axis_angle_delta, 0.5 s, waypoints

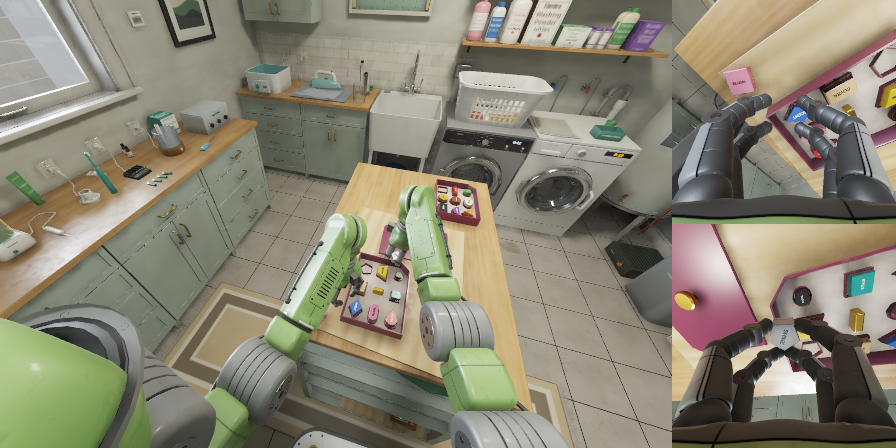R 640 -32 100, 11 5 -99, -96 27 -9, 22, tips 19 -19 147, 18 19 147, -18 7 147, -18 -6 147. L 458 104 101, -1 0 -100, 79 -61 -1, 27, tips 18 21 147, 18 -22 146, -18 -22 146, -18 21 146. Base. Head 15 45. Camera 90 30 746, 69 18 -70, 26 -97 1

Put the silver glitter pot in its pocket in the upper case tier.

right position: -0.4 -0.4 0.2; rotation: 0.78 0.59 -0.19 0.2; gripper: 0.7; thumb: -0.1 0.5 -0.1; index: 0.0 -0.6 -0.2; middle: 0.0 -0.3 -0.1; ring: 0.0 0.3 -0.1
left position: -0.4 -0.4 0.2; rotation: -0.25 -0.97 0.02 0.7; gripper: 2.6; thumb: 0.0 0.0 0.0; index: 0.0 0.0 0.0; middle: 0.0 0.0 0.0; ring: 0.0 -0.1 0.0
base: -1.2 -4.8 11.6
